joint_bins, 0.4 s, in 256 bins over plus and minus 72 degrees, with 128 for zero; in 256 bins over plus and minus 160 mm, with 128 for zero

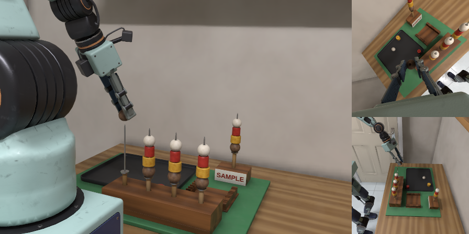R joints -94 28 -76 125 15 25 44, 482 133 1082, 47 -17 -86, -50 -86 -10, 29. Torso joints 423. Base. Camera -258 -327 1256, 90 39 -22, 40 -92 3

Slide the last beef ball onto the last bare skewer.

114 126 115 136 126 128 129 50 128 128 128 128
